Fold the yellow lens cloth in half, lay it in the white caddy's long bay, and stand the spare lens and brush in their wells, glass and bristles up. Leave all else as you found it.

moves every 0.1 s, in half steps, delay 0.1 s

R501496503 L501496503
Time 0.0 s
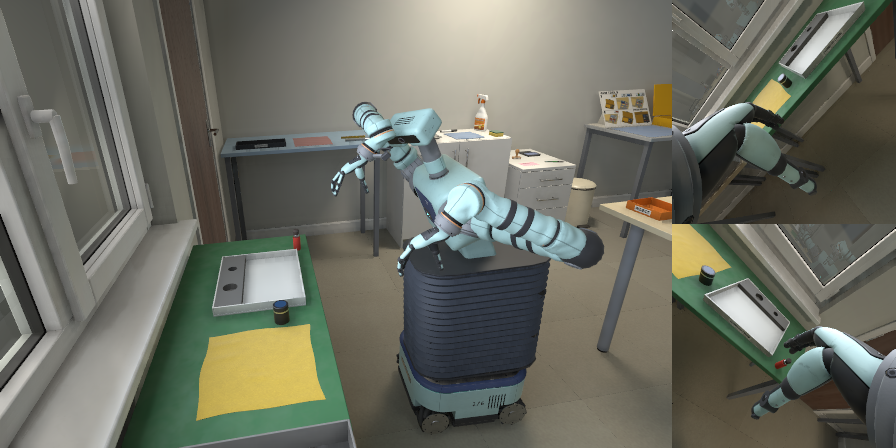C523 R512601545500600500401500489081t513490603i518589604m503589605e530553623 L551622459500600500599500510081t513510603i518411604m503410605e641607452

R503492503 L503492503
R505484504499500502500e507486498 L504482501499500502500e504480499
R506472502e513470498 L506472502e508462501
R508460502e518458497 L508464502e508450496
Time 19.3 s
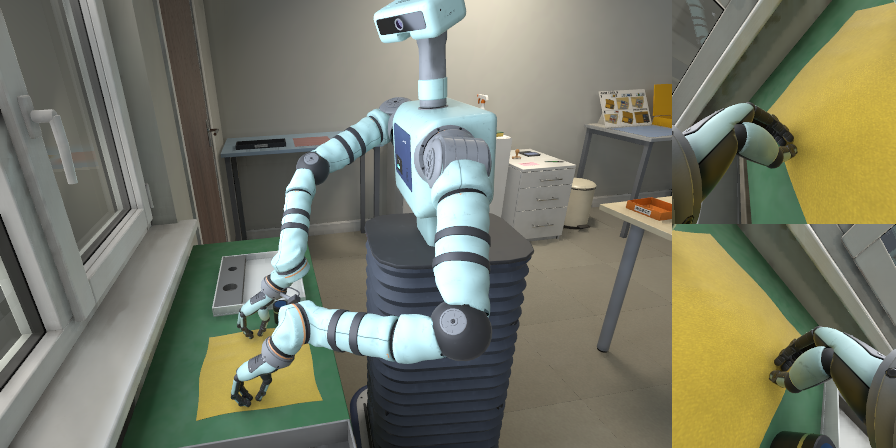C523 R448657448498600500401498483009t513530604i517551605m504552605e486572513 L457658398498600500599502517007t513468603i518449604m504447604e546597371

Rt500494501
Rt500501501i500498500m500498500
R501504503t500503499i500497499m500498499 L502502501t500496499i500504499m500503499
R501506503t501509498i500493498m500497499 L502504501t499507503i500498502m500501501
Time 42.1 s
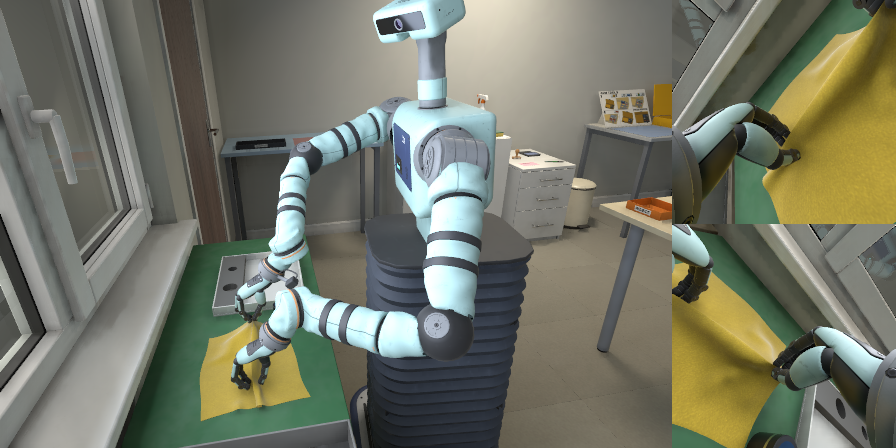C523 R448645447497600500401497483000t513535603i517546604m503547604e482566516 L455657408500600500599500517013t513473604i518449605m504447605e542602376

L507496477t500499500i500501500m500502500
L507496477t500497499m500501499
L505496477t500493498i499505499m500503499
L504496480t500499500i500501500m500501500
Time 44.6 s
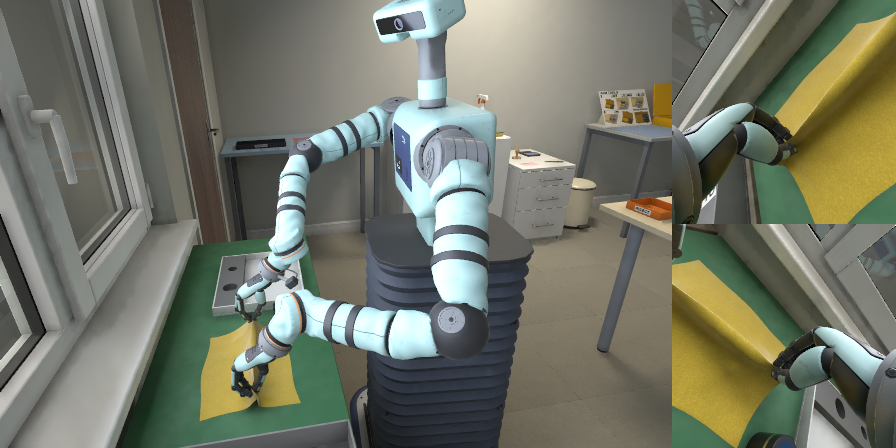C523 R448645447497600500401497483000t513535603i517546604m503547604e482564516 L456652399500600500599500517000t513465603i517453605m503453604e545595370

L502460501
R501494503 L501470503
L502484501
hold
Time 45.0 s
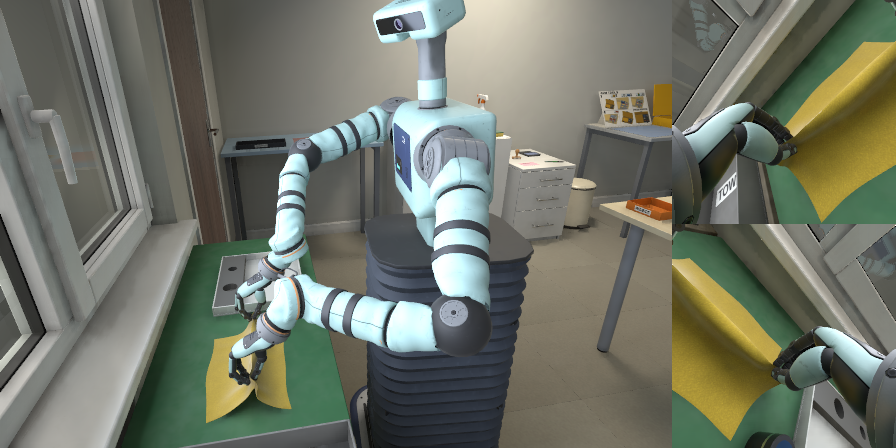C523 R448644447497600500401497483000t513535603i517546604m503547604e481563516 L456644399500600500599500517000t513465603i517453605m503453604e544591367

hold
hold
L501496503
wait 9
R501482503 L502482501
R501462503 L502464501
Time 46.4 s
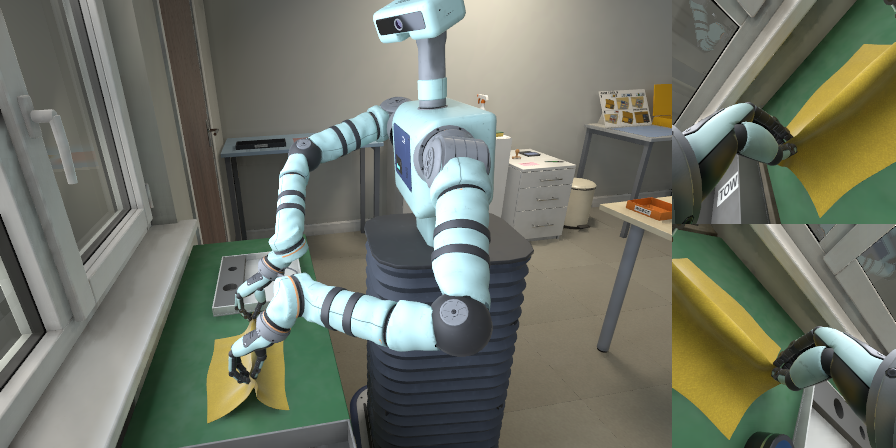C523 R448643447497600500401497483000t513535603i517546604m503547604e481562516 L456643399500600500599500517000t513465603i517453605m503453604e544590366

R501434503 L501440503
R503410503501500498500 L501418503
R501396503501500496500 L501404503
R501394509 L502400507
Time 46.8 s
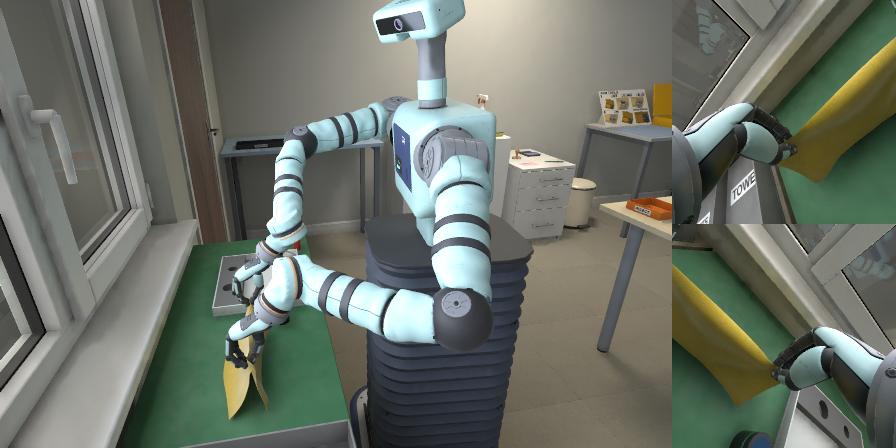C523 R448628447498600500401498483000t513535603i517546604m503547604e478549519 L456629399499600500599501517000t513465603i517453605m503453604e542583362

R506406533501500496500 L507408532501500498500
R510424562499500496500 L510424560
R512454586499500496500 L512456586501500498500
R515482604 L513484603501500496500
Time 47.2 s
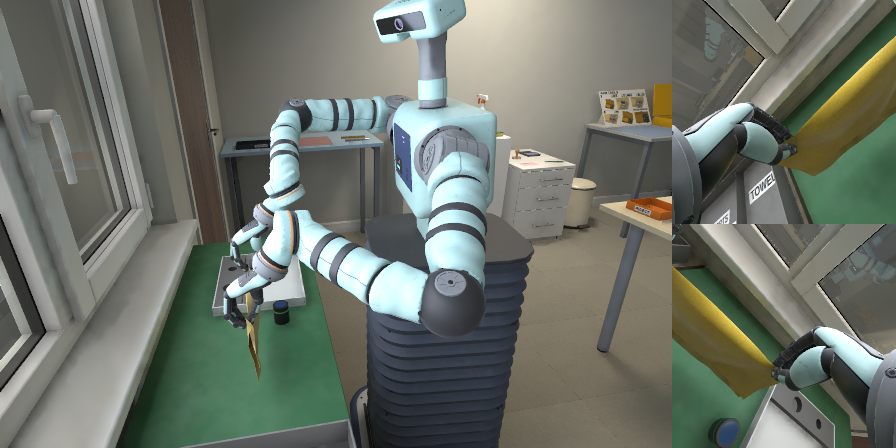C523 R449611454500600500401500483000t513535603i517546604m503547604e475537527 L457613405500600500599500517000t513465603i517453605m503453604e537577361

R516496608501502496500 L514494607
R516500608504502495500 L516496608499500497500
R518500609e504492598 L518498607501502496500
R518500609501500496500e511494602 L517498606501502496500
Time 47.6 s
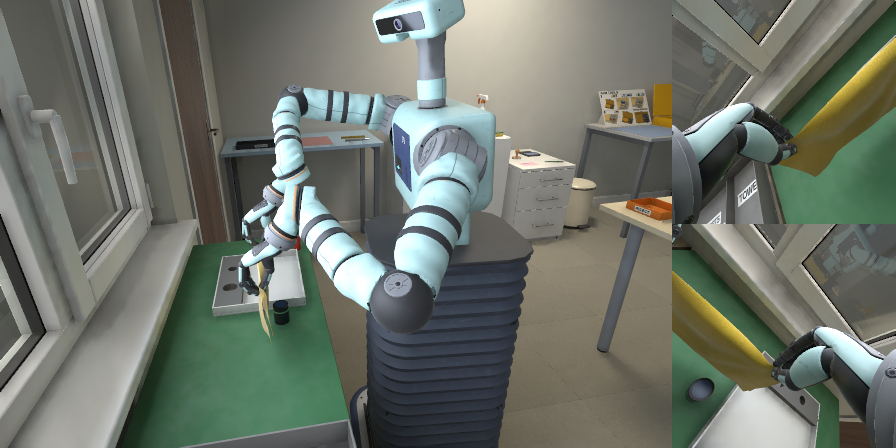C523 R452609477502600500401502484000t513535602i517546604m503547604e474530547 L460611428502600500599498517000t513465603i517453605m503453604e522583370

R518498609501500496500 L517496606
R518500609 L516496608501500498500
R518500609501500496500 L516498608501500496500
R518500609502500494500 L517498606
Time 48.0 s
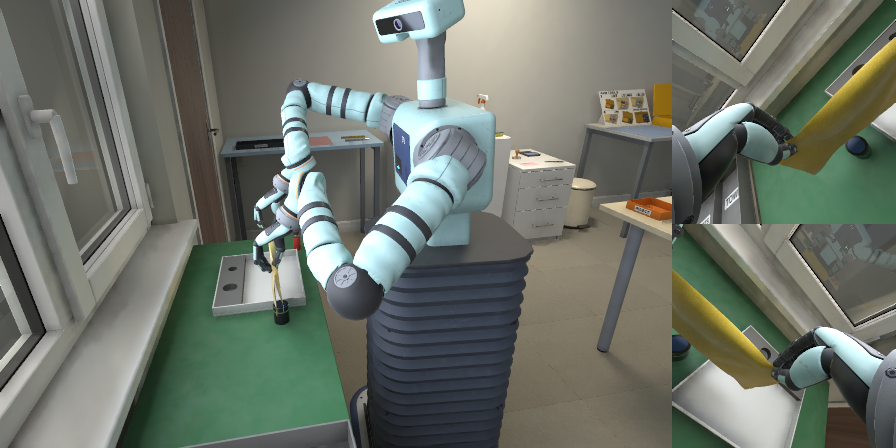C523 R455609500503600500401503483000t513535602i517546604m503547604e478528570 L464611452504600500599496516000t513465603i517453605m503453604e506588387

R518500609 L518496607e440484588
R517502606503502497500 L519498605503500497500e436456582
R516506602 L516504602e444454583
R514514595501500496500 L514512593501500496500e469482585
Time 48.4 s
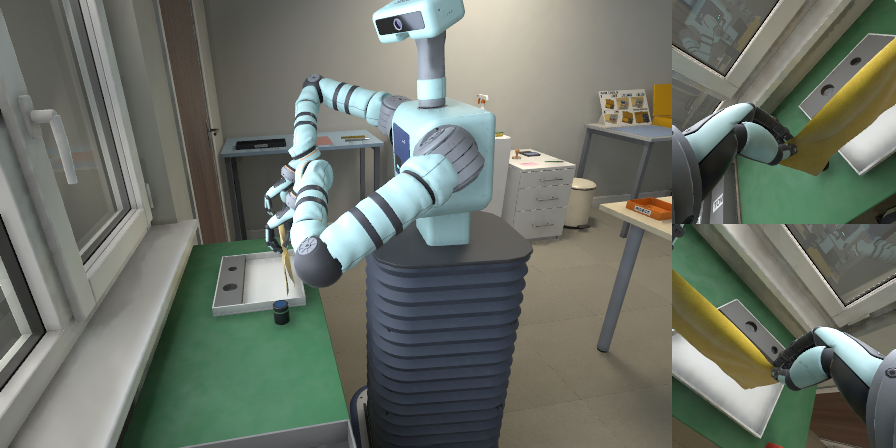C523 R459610527506600501401506484000t513535602i517546604m503547604e494527596 L467612479506600500598494516000t513465603i517453605m503453604e488581411

R510538568502500494500 L510536566502502494500
R502562539502500492500 L500562538504502493500
R488570513503500490500 L488572511505500491500
R473568498503500490500 L475570494503500490500e528546496
